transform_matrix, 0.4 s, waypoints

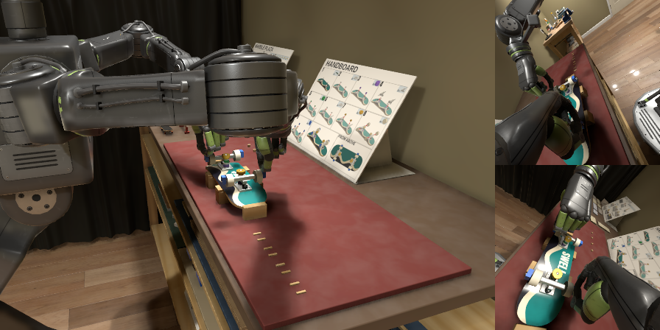R 452 -68 83, -1 0 -100, 21 98 0, 0, tips 18 40 106, 19 52 108, 6 44 74, -10 41 66, -21 39 59. L 357 76 83, -1 0 -100, -23 97 0, 0, tips 18 -40 106, 20 -51 108, 6 -44 72, -10 -41 65, -21 -39 58. Base. Camera 136 -851 425, 31 88 -36, 94 -34 -1
right matrix: -0.979 0.206 -0.007 0.452 0.206 0.979 0.001 -0.068 0.007 -0.001 -1.000 0.083; gripper: 0.000; thumb: 0.018 0.040 0.106; index: 0.019 0.052 0.108; middle: 0.006 0.044 0.074; ring: -0.010 0.041 0.066; little: -0.021 0.039 0.059
left matrix: -0.973 -0.231 -0.006 0.357 -0.231 0.973 -0.003 0.076 0.007 -0.001 -1.000 0.083; gripper: 0.000; thumb: 0.018 -0.040 0.106; index: 0.020 -0.051 0.108; middle: 0.006 -0.044 0.072; ring: -0.010 -0.041 0.065; little: -0.021 -0.039 0.058
base: 0.000 0.000 0.000

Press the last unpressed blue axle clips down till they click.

right matrix: -0.963 0.269 -0.006 0.452 0.269 0.963 0.003 -0.068 0.007 0.001 -1.000 0.074; thumb: 0.018 0.044 0.104; index: 0.020 0.047 0.105; middle: 0.006 0.044 0.069; ring: -0.010 0.041 0.061; little: -0.021 0.040 0.055
left matrix: -0.971 -0.239 -0.007 0.357 -0.239 0.971 -0.003 0.077 0.008 -0.001 -1.000 0.082; thumb: 0.018 -0.046 0.103; index: 0.020 -0.046 0.104; middle: 0.006 -0.044 0.068; ring: -0.010 -0.040 0.060; little: -0.021 -0.040 0.055
